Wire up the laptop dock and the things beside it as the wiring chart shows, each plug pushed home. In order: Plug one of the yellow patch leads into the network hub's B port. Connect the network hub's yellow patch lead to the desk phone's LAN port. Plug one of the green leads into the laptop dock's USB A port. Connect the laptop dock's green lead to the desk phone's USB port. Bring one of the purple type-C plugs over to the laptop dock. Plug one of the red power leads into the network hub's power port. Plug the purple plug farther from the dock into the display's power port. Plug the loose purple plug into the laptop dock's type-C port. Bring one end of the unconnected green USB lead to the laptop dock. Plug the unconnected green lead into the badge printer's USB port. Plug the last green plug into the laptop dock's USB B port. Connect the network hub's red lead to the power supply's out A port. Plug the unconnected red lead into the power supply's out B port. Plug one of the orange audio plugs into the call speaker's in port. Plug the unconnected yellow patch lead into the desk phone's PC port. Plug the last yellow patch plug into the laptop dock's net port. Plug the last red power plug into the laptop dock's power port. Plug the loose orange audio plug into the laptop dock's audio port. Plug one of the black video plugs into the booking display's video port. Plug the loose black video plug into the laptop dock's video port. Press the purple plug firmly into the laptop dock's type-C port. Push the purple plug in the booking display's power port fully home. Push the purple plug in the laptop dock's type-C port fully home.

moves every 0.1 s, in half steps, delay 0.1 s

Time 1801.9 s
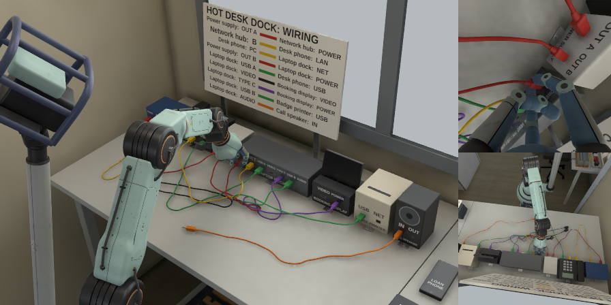C535 R489782633529589536557454568018t500529602i512499646m489499646e440693536

hold
hold
R504500502500498500500
R504500502500496500500
R505502501500494500500
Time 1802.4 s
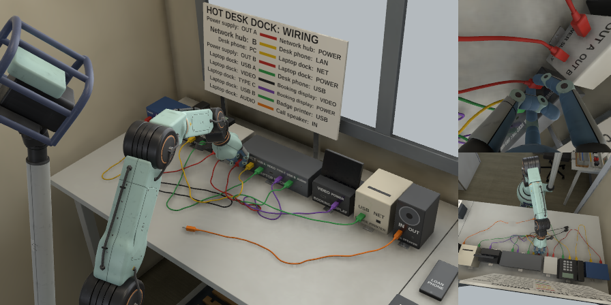C535 R489782633528589536557454568018t500528602i512499646m489499646e440693536

R505502501500494500500
R504502502500500500500
R500500504500506500500
R500500504500508500500
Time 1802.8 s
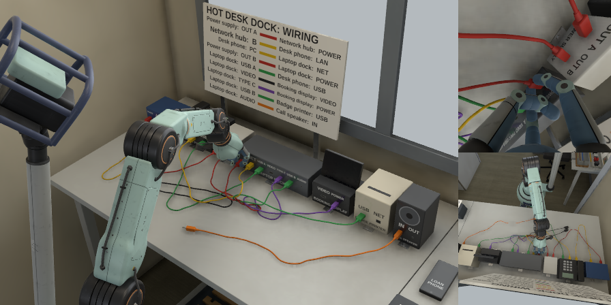C535 R489782633528589537556454569018t500529602i512499646m489499646e440693536

R500502504500508500500
R500502507502510499500
R500502507502508499500
R502500503500500500500
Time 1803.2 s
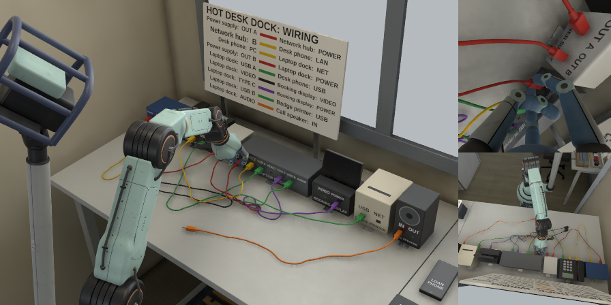C535 R488782633530589535560454565018t500529602i512499646m488499646e440694537

R505500501500494500500
R505500501500492500500
R505500501500492500500
R507502500502490499500
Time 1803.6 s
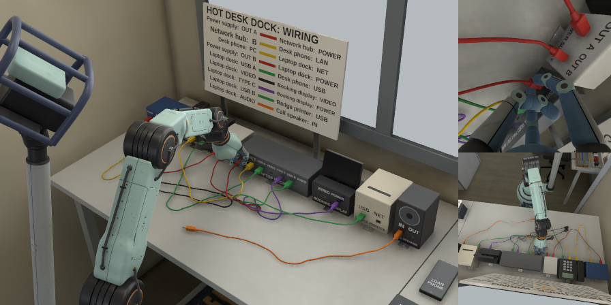C535 R489782633528589536558454568018t500528602i512499646m489499646e440694537

R505502501502492499500
R504500502500498500500
R503500505500506500500
R501502506500508500500
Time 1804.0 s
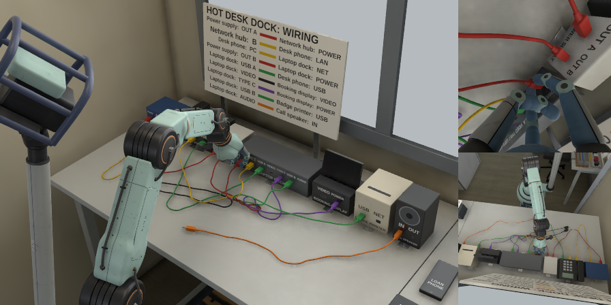C535 R489782633527589537556454569018t500529602i512499646m489499646e441693536

R500502507500508500500
R501502506500510500500
R500500504500508500500
R502500503502502499500
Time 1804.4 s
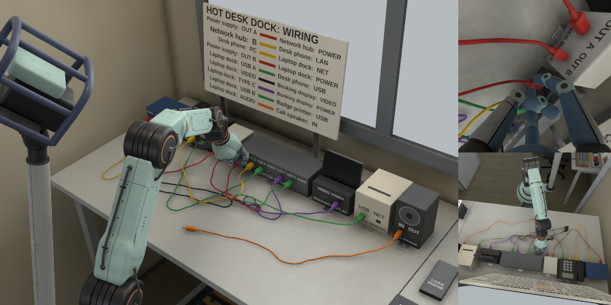C535 R489782633530589535560454565018t500528602i512499646m489499646e440694537

R504500502502494499500
R505500501500492500500
R505502501500494500500
hold
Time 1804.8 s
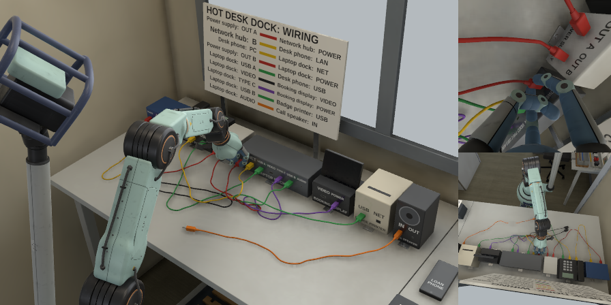C535 R489782633529589536558454567018t500529602i512499646m489499646e440694537

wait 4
R501500502
R500500500
hold
R497502499
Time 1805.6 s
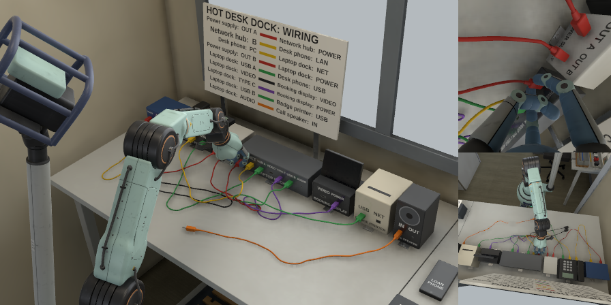C535 R489782633528589536557454568018t500528602i512499646m489499646e440693536

hold
R500500500
hold
hold
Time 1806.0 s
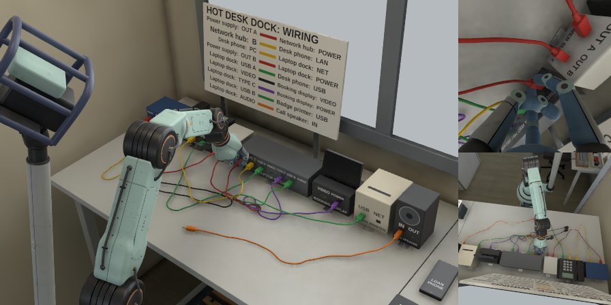C535 R488782633528589536557454568018t500529602i512500646m489500646e440693536

hold
hold
R500500500
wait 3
Ri510506500m489507499
Ri511506499m489506499
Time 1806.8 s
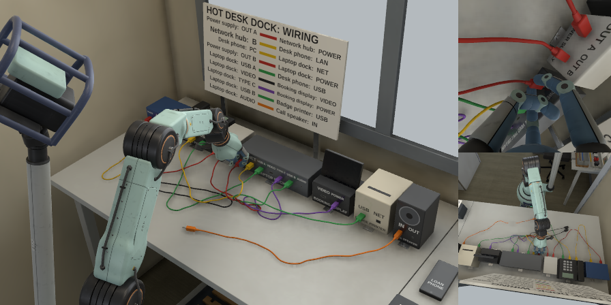C535 R488782633528589536557454568018t500529602i512500646m489500646e440693536

Ri511506498m489506498
Ri506504500m493505500
Ri499502501m500503502
Ri496501502m505503504
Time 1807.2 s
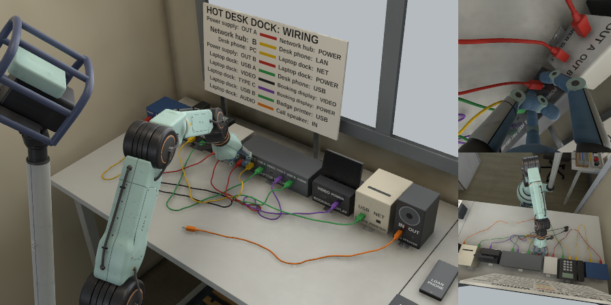C535 R488782633528589536557454568033t500529602i522506645m479506644e440693536

Rm511500502
Rm507499501
Ri498501500m501499499
Rm497500499
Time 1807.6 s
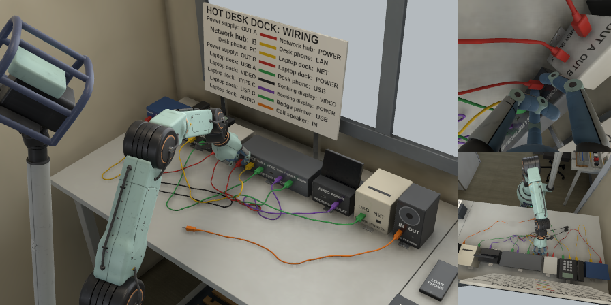C535 R488782633528589536557454568027t500529602i518507647m486509648e440693536

Rm496500498
Rm498501499
R499500498498502501500i499501500m500501500
R493502492490502506500
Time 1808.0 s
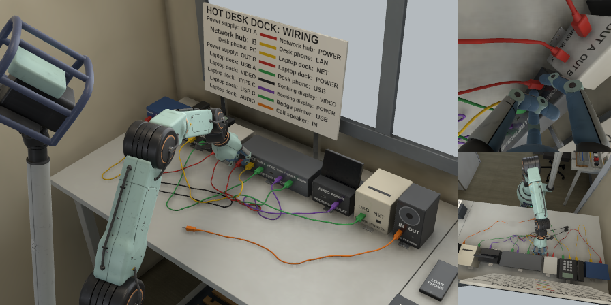C535 R488782633528589536557454568029t500528602i517508647m483508646e440693536

R486504485482502513500
R488504484480502514500
R490502487480500514500
R493500492487500510500
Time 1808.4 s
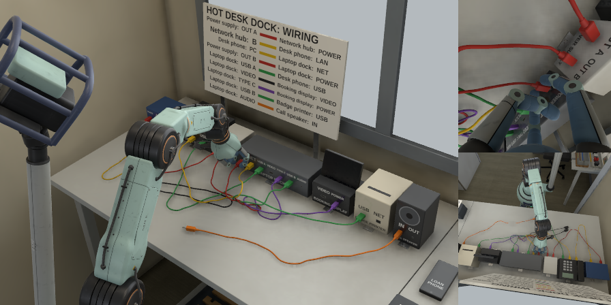C535 R486783630522594526562466571028t500529602i516509647m483509646e441695538

hold
hold
hold
Ri492495500m508496500
Ri490495500
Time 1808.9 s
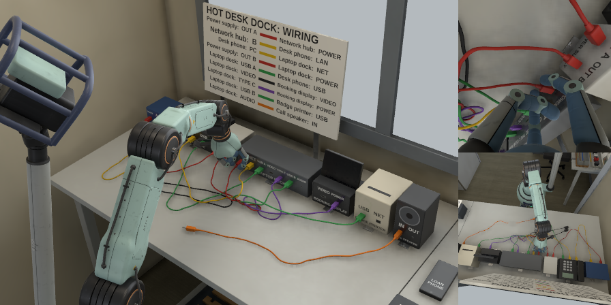C535 R485783629518596521563472573028t500529602i516509647m483509646e442696540

Rm507496500
hold
hold
hold
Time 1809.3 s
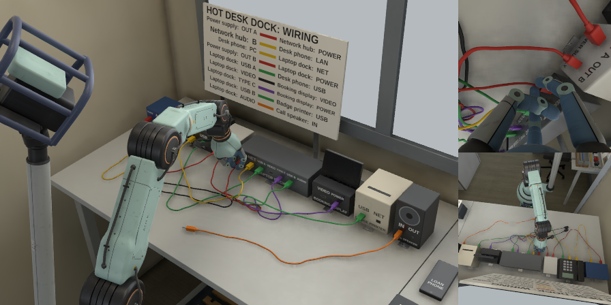C535 R485783629518596521563472573017t500529602i508505647m490506647e442696540

hold
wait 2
R500502500
R501502502
R504500502
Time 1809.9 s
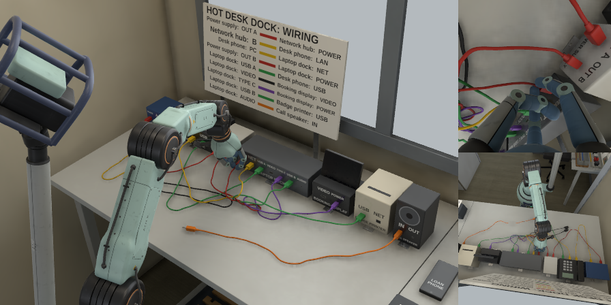C535 R485783629518596521563472573016t500529602i508505647m490505647e442696540

R505498504i499499499
R505498509i498500499m503500499
R506496510i497501499
R508496509i496504499m504505500
